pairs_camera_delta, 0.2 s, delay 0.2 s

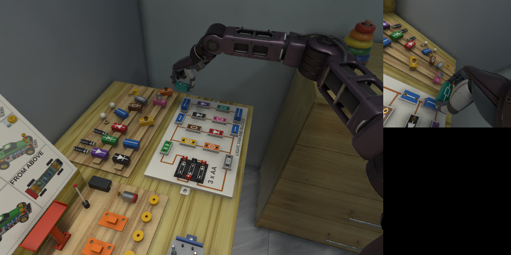R -29 -136 778, -2 72 70, -88 -34 33, 27, tips 12 12 104, 12 66 105, 5 38 53, -9 35 47, -18 35 43. Base. Camera 568, 2 -72 -70

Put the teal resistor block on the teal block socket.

position x=+0 y=+0 z=+0 grip=-15 thumb thumb_x=+1 thumb_y=+13 thumb_z=-2 index index_x=+1 index_y=-12 index_z=-2 middle middle_x=+0 middle_y=+0 middle_z=+0 ring ring_x=+0 ring_y=+0 ring_z=+0 little little_x=+0 little_y=+0 little_z=+0 | base forward=+5 left=+69 turn_left=-9.6
